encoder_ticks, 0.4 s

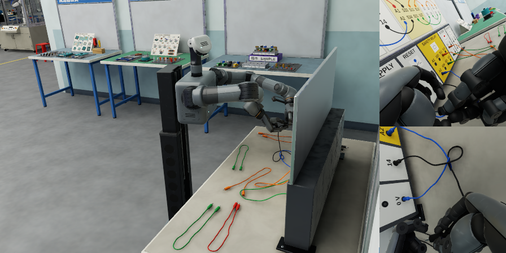R joints 98 31 -96 110 -139 80 81, 536 49 142, 95 31 -8, 6 -42 -91, 0, tips 16 36 123, 24 58 126, 6 44 122, -13 42 57. L joints 52 62 -51 109 109 -42 -29, 560 44 139, 0 -37 -93, -32 88 -35, 20, tips 17 -19 108, 26 -68 109, 6 -44 73, -13 -40 65. Torso joints 661. Base. Camera 614 -1816 921, -30 87 -39, 95 30 -6
3163,2401,956,3295,467,2962,2965,0,16,36,123,24,58,126,6,44,122,-13,42,57,2638,2756,1465,3285,3286,1573,1721,20,17,-19,108,26,-68,109,6,-44,73,-13,-40,65,661,0,0,2048

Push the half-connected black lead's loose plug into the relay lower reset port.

3163,2402,956,3294,468,2964,2966,0,20,58,115,23,41,120,6,38,119,-13,42,57,2649,2767,1492,3260,3317,1525,1695,18,18,-22,107,26,-68,109,6,-44,74,-13,-40,66,661,0,0,2048
